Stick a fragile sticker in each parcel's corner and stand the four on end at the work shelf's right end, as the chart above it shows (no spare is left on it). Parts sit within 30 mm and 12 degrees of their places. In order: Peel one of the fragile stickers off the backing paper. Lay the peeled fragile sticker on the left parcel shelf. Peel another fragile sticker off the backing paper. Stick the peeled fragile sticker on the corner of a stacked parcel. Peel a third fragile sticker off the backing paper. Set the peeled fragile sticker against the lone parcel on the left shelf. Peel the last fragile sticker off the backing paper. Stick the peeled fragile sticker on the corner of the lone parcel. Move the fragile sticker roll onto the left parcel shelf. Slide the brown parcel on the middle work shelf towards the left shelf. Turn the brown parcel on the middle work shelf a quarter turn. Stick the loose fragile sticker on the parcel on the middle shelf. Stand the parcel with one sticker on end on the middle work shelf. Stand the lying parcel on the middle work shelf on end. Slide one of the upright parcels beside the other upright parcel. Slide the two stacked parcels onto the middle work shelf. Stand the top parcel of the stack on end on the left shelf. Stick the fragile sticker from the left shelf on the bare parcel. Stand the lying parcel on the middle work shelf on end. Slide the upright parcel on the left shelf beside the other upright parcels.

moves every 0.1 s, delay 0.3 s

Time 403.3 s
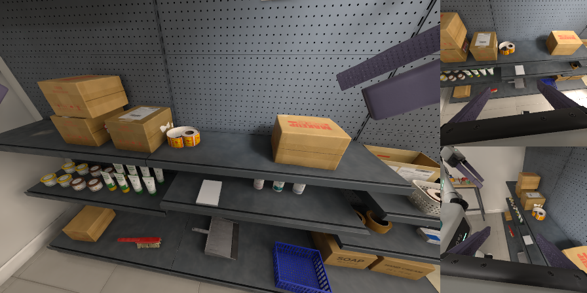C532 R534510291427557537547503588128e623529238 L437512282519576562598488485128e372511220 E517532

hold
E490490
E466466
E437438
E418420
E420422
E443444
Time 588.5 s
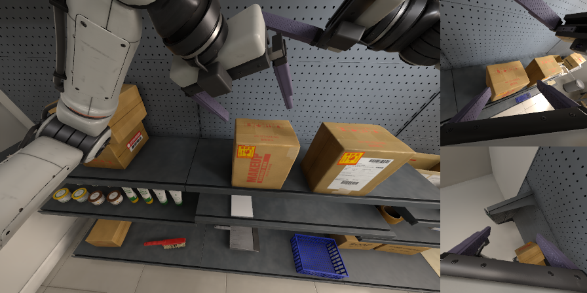C541 R518492341411476538520555581128e622535262 L517540322552573544585459466128e431544305 E505541

R517500526500524499500
R514503520499523496500
R516509517497522494500e497497504
R517514513495521492500e497498504
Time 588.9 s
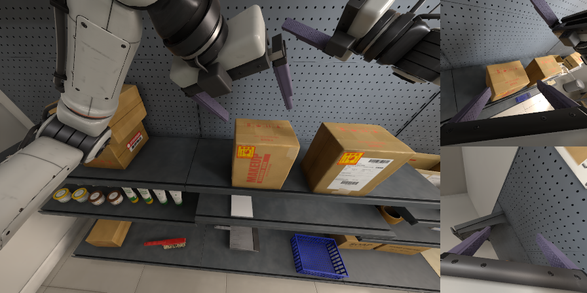C541 R534494360433472569544560567128e624534258 L517540322552573544585459466128e431544305 E505541

R517520509493519490500e497499504
R517523505492518489500e498501504
R517526501491517488500e497501505
R520530498489516487500e498499503
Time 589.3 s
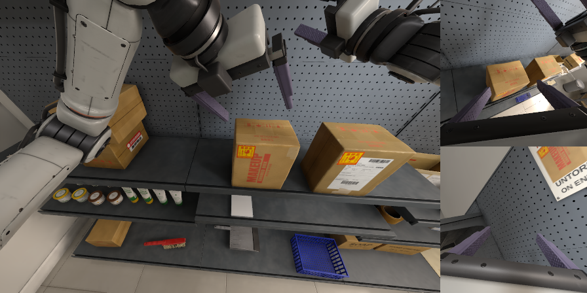C541 R540498367456482588569556546128e623534260 L517540322552573544585459466128e431544305 E505541

R523531495488514487500e499499501
R523531492488513486500e499498501
R522532489487512486500e500499501
R520530486487510486500e500500501
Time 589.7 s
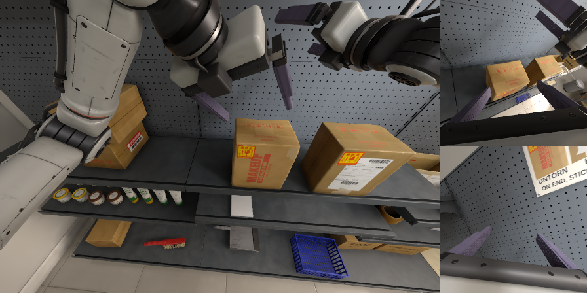C541 R549510367478502598587546519128e622534261 L517540322552573544585459466128e431544305 E505541

R519528484487508486500e500501501
R519526483488507487500e499500501
R517524482488506488500e500498500
R515521483489505488500e498498502
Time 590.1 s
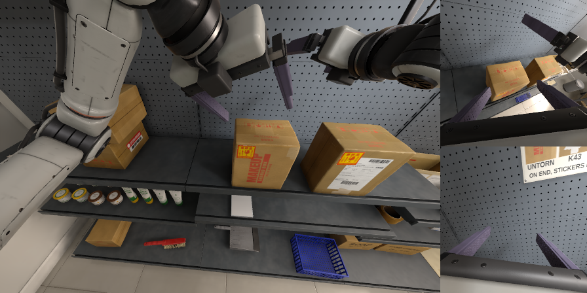C541 R558524361497523597596527497128e622534262 L517540322552573544585459466128e431544305 E505541

R513522482488504489500e499500502
R511526481486502489500
R510526482486500490500
R508522484488500491500
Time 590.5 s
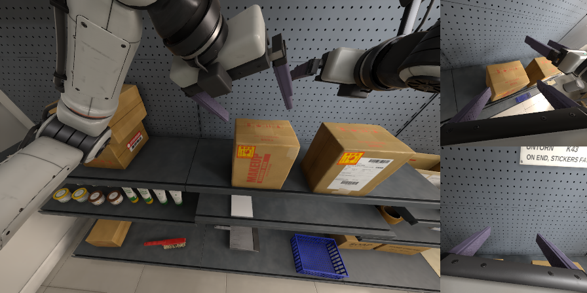C541 R565534354510539592599507486128e622534262 L517540322552573544585459466128e431544305 E505541

R506517487490500493500
R504512490493499496500
R503507494496499498500
R501503497498500499500
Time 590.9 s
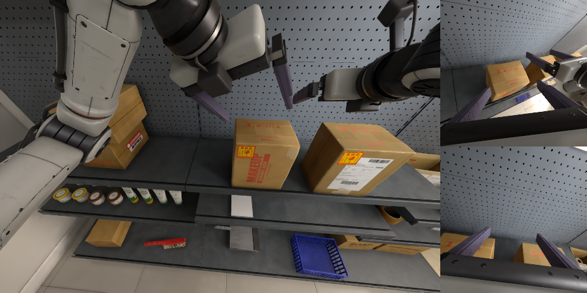C541 R569545346518553583598490485128e622533261 L517540322552573544585459466128e431544305 E505541

hold
hold
hold
R482503502498500500460 L481502503499497502500e480491498
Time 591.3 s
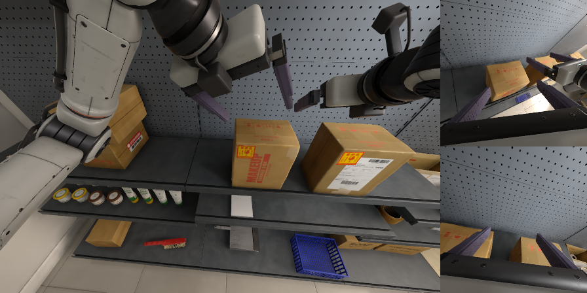C541 R570547343519557580598486487128e622533261 L517540322552573544585459466128e431544305 E505541

R463507504496500501460 L461503507499494505500e456479493
R450509505494500501460 L447504510499493506500e445474487
R447510504494500501500 L443504509499492506500e444475481
R447512503494500502460e457491534 L443505509498492507500e448479477
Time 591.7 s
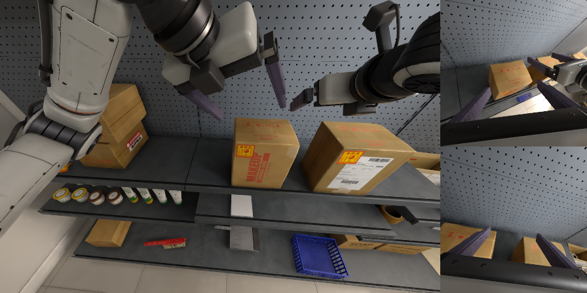C541 R564548344519559578598486487128e619531264 L512540323549575545587462469128e427542305 E505541

R447510504494500502460e457485528 L443504509498492507500e457486477
R446510504494500502460e456481523 L443504509498492507500e461491476
R446511504494500502460e455482519 L443505509498492507500e464493474
R446510504494499502460e453489517 L443504509499492507500e469498475
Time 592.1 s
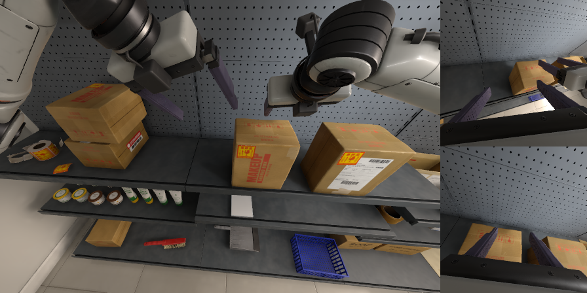C541 R542553346518567572598487488088e603529280 L487543327536580549593470481128e403532297 E505541

R447511504494499502460 L443504509499492507500e474501477
R450517504496499501460 L443504509499492507500
R455525504499499500460 L442504509498491507500
R470536503505500499471 L443504508499491506500
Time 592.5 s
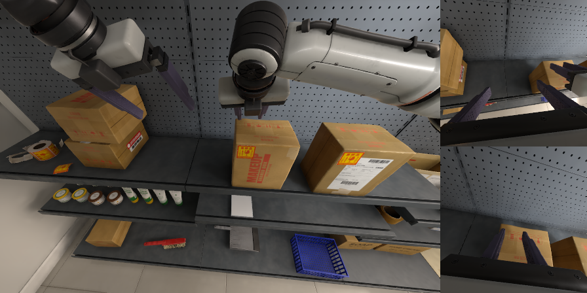C541 R518558348516574565599488489048e582521289 L462545331522583551597479493128e388530286 E505541

R486545501511500499500 L443505508500491506500
R498550500514499498500 L444508505501491506500
R502550500514499497500 L445510503502491505500
R503548499513500497500 L445513501504490503500
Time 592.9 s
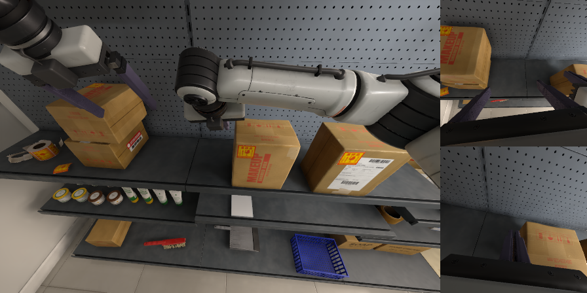C541 R502571349517572567598487488005e565525294 L437546335508586551599488506128e378532275 E505541

R503545499511500497500 L445515499505490502500
R505542499509500498500 L446516496506490501500
R507538499508500498500 L447517495506490500500
R513524499505500499500 L447518495507490500500
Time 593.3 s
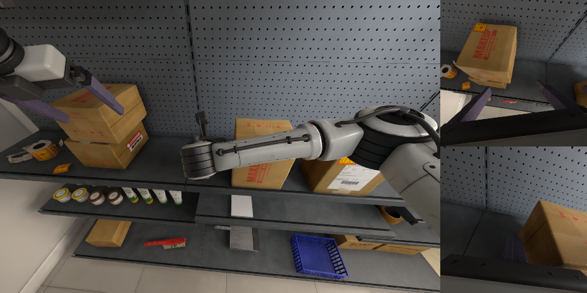C541 R502592349520556580598486486000e563538295 L412551336495584555598493520128e368536261 E505541

R520510499502500500500 L447518495507490501500
R522503498 L448518495507490501500
R521501498 L448518495507490500500
R530500498 L447518495507490500500
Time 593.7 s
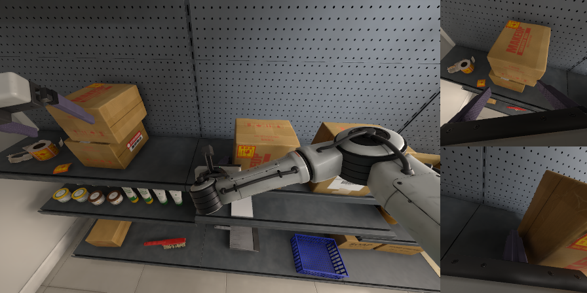C541 R507606349521547586598485485000e562547295 L388559334486578561594491534128e361537238 E505541

R541500498e534490494 L447518495507490500500e504497467
R547500497e543492490 L449518498508492501500
R549500497e544496486 L450519503510496503500
R548500497 L453521511511501505500
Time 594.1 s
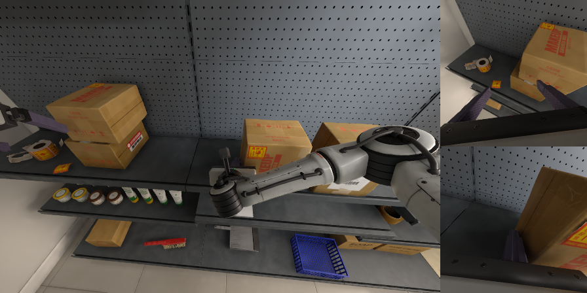C541 R518606348520547586598485485000e572546294 L365568332476571566588487546128e361534218 E505541

R548500496 L457521517513505507500
R549500496 L464519520514508509500
R549500497 L472517523513510509500
R549500497 L479518527512512508500
